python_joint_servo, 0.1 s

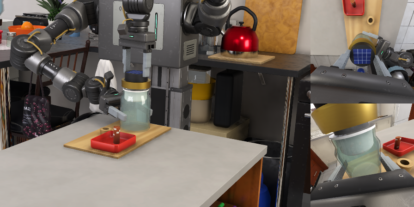R joints 71 9 -116 102 24 -25 -111, 473 192 935, 34 92 -18, 94 -34 0, 93. L joints 128 25 -117 115 -67 27 163, 472 188 1070, 0 0 -100, -24 -97 0, 69. Torso joints 721. Camera 1824 941 1363, -86 -44 -25, -46 89 3
right.servo_j([1.247, 0.149, -2.019, 1.777, 0.415, -0.428, -1.942])
right.gripper.move(0.093)
left.servo_j([2.236, 0.440, -2.038, 2.009, -1.173, 0.472, 2.851])
left.gripper.move(0.069)
torso.move(0.721)

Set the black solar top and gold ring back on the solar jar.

right.servo_j([1.245, 0.149, -2.019, 1.774, 0.419, -0.425, -1.946])
right.gripper.move(0.082)
left.servo_j([2.206, 0.442, -2.042, 2.021, -1.163, 0.436, 2.862])
left.gripper.move(0.060)
